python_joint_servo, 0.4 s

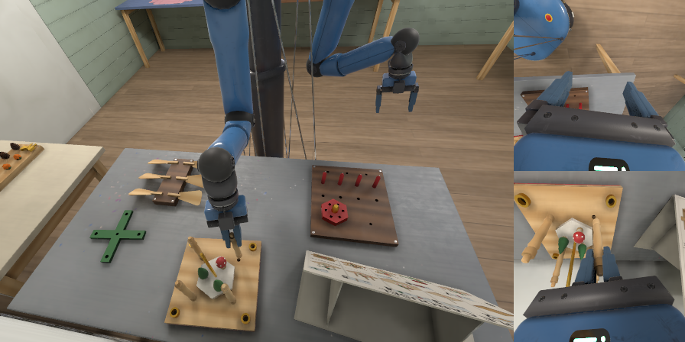R joints 35 1 116 4 -98 -10, 434 -443 143, 31 -14 -94, 40 91 0, 17. L joints 17 -20 143 0 -112 -66, 310 287 173, 19 6 -98, 73 66 18, 94. Torso joints 758. Base. Camera 717 -487 721, -59 28 -76, 51 86 -8
right.servo_j([0.607, 0.026, 2.022, 0.066, -1.706, -0.170])
right.gripper.move(0.017)
left.servo_j([0.301, -0.348, 2.499, -0.001, -1.955, -1.148])
left.gripper.move(0.094)
torso.move(0.758)
base.move(0.000, 0.000, 0.000)

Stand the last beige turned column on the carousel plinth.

right.servo_j([0.618, 0.019, 1.984, 0.064, -1.661, -0.167])
right.gripper.move(0.000)
left.servo_j([0.300, -0.348, 2.499, -0.002, -1.955, -1.147])
